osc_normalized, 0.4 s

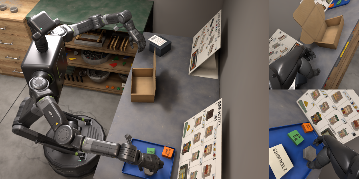R 611 -557 39, 1 -5 -100, 98 21 0, 70, tips 15 5 124, 24 89 125, 6 90 125, -10 40 66, -21 39 60. L 526 234 136, 0 0 -100, -76 65 0, 44, tips 15 -17 124, 21 -76 126, 4 -77 125, -12 -77 122, -28 -79 109. Base. Camera 573 -1115 1250, -3 66 -75, 100 3 -2

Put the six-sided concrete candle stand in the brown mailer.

[0.000, 0.000, -0.091, 0.000, 0.000, 0.000, -0.46, 0.000, 0.000, 0.000, 0.000, 0.000, 0.000, 0.000, 0.000, 0.000, 0.000, 0.000, 0.000, 0.000, 0.000, 0.000, 0.000, 0.000, 0.000, 0.000, 0.000, 0.000, 0.08, 0.000, 0.000, 0.000, 0.000, 0.000, 0.000, 0.000, 0.000, 0.000, 0.000, 0.000, 0.000, 0.000, 0.000, 0.000, 0.000, 0.000, 0.000]
